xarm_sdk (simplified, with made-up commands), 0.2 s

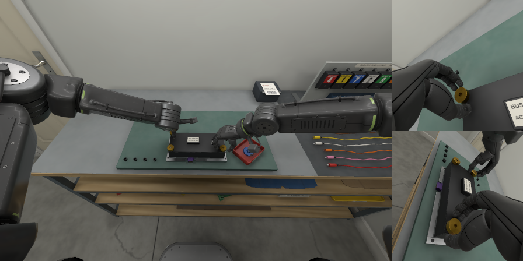R 454 -102 90, -1 -2 -100, 41 91 -2, 32, tips 13 17 104, 20 62 105, 5 62 106, -8 34 55, -18 33 50. L 532 97 90, 0 -1 -100, -94 -33 1, 32, tips 13 -17 104, 20 -61 105, 5 -62 105, -8 -34 55, -18 -33 50. Base. Head 0 49. Camera 132 0 557, 66 0 -75, 0 -100 0
right.set_servo_cartesian([454.5, -102.3, 89.6, -178.9, 0.1, 155.7])
right.set_gripper_position(335)
right.move_thumb(12.9, 17.3, 104.0)
right.move_index(20.2, 61.7, 105.3)
right.move_middle(5.3, 61.7, 105.5)
right.move_ring(-8.4, 33.7, 55.1)
right.move_little(-18.1, 32.7, 49.6)
left.set_servo_cartesian([532.3, 97.1, 89.9, 179.7, -0.6, -70.7])
left.set_gripper_position(336)
left.move_thumb(12.9, -17.1, 104.3)
left.move_index(19.9, -60.9, 104.8)
left.move_middle(4.9, -62.1, 104.9)
left.move_ring(-8.4, -34.3, 54.9)
left.move_little(-18.0, -32.9, 50.0)
base.move(0.0, 0.0, 0.0)
head.move(0.1, 48.7)

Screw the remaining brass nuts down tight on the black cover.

right.set_servo_cartesian([454.7, -101.3, 90.0, -179.4, -0.1, 183.2])
right.set_gripper_position(334)
right.move_thumb(13.0, 17.4, 104.0)
right.move_index(20.1, 61.7, 105.3)
right.move_middle(5.2, 62.3, 105.6)
right.move_ring(-8.4, 33.6, 55.1)
right.move_little(-17.9, 32.8, 49.6)
left.set_servo_cartesian([532.4, 97.0, 90.2, 179.9, -0.1, -44.7])
left.set_gripper_position(337)
left.move_thumb(13.0, -16.4, 104.3)
left.move_index(19.9, -61.3, 104.8)
left.move_middle(4.9, -62.3, 105.4)
left.move_little(-17.7, -33.0, 50.2)
base.move(0.0, -0.1, 0.0)
head.move(0.0, 48.7)
